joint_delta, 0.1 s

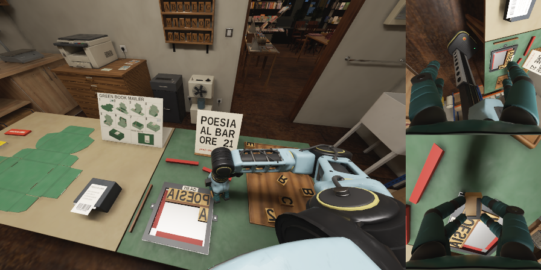R joints 37 60 -64 133 57 -91 -104, 318 -189 86, 0 0 -100, -99 16 0, 25, tips 19 -20 131, 19 21 131, -19 21 131, -19 -21 131. L joints 94 119 -71 117 -57 109 -36, 245 433 349, 0 -39 -92, 72 -64 27, 112, tips 19 66 131, 19 -66 131, -19 -66 131, -19 66 131. Torso joints 801. Base. Camera 126 -34 654, 65 -30 -70, -42 -91 0

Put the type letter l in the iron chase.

R566334422448472441299485t500509498i500486495m500486496r500514496 L500500499499500500499500 B500500500
